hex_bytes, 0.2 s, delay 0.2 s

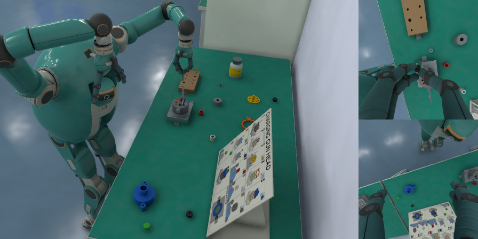R -226 671 963, 0 100 0, 46 0 89, 126, tips 0 -75 146, 12 74 147, -12 74 147. L 43 865 1411, -4 100 8, 90 7 -43, 0, tips 0 9 145, 12 -11 147, -12 -5 146. Base. Camera 1067, 2 64 77, 100 -3 0

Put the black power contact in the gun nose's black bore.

8008008008008008000008008008008008008008008008006068D57FC7FB811892FFF800800800800800800800800800800800800
